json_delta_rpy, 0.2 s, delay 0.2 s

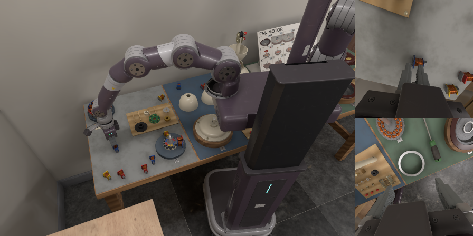R 232 -332 248, 0 0 -100, 0 -100 0, 94. L 64 676 59, 0 0 -100, -93 -38 0, 15. Base. Camera -665 403 967, 68 -3 -73, -8 -100 -3

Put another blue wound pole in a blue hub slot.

{"left": {"position": {"x": 0.5, "y": -0.5, "z": -6.1}}}
